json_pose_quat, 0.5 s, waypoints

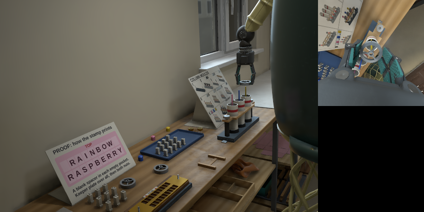R 675 -467 237, 1 0 -100, -87 -49 -1, 56. Camera -252 756 558, 78 -56 -27, -60 -79 -8
{"arm": {"position": [0.675, -0.467, 0.237], "rotation": [0.001, -0.864, 0.503, -0.004], "gripper": 0.056}}

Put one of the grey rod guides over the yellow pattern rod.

{"arm": {"position": [0.674, -0.467, 0.202], "rotation": [0.001, -0.864, 0.503, 0.001], "gripper": 0.045}}
